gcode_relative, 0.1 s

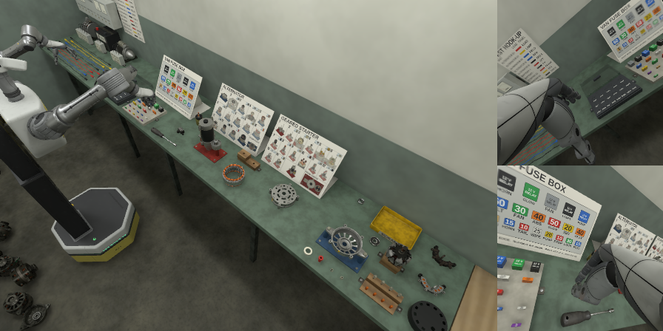R 625 -166 179, 4 9 -100, 91 -41 0, 1, tips 16 37 134, 17 61 136, 7 48 72, -11 44 64. L 432 457 305, 0 0 -100, -100 0 0, 104, tips 9 10 133, 25 -112 135, 6 -113 135, -11 -113 131. Base. Camera 0 -1582 1254, 48 44 -76, 69 -72 2

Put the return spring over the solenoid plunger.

T1 G91 G1 X1.7 Y-4.0 Z20.2 A0.1 B0.2 C4.2 S0.4
